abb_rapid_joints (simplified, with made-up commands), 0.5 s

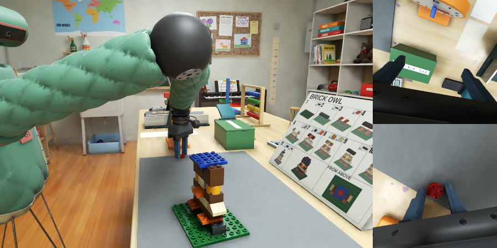R joints 112 24 -113 111 -76 70 128, 668 35 24, 0 0 -100, -74 -68 0, 40. L joints 117 43 -99 89 -71 100 -134, 824 253 294, 0 0 -100, 0 100 0, 110. Torso joints 454. Camera 446 -894 358, 25 94 -22, 97 -26 -1
T_ROB_R: MoveAbsJ [111.9,23.6,-113.4,111.2,-76.0,70.2,128.5], v10, fine, tool0;
T_ROB_R: g_MoveTo 39.5;
T_ROB_L: MoveAbsJ [117.2,42.6,-98.9,89.0,-70.7,99.8,-133.6], v10, fine, tool0;
T_ROB_L: g_MoveTo 110.0;
Set_torso [454.1];

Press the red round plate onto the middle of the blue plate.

T_ROB_R: MoveAbsJ [112.7,23.7,-112.6,111.1,-75.0,71.1,128.1], v10, fine, tool0;
T_ROB_R: g_MoveTo 0.3;
